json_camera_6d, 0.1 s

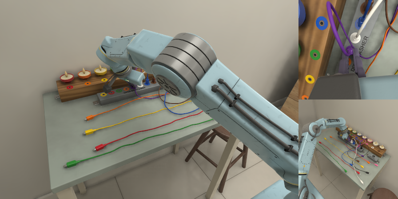R -74 -65 769, 24 47 85, 84 34 -43, 11. Base. Camera 1244, 2 -80 -60
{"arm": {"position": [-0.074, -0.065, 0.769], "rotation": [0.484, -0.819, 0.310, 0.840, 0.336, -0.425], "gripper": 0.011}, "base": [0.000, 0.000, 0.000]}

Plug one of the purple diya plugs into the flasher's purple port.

{"arm": {"position": [-0.074, -0.066, 0.768], "rotation": [0.483, -0.819, 0.309, 0.841, 0.337, -0.423], "gripper": 0.026}, "base": [0.000, 0.000, 0.000]}
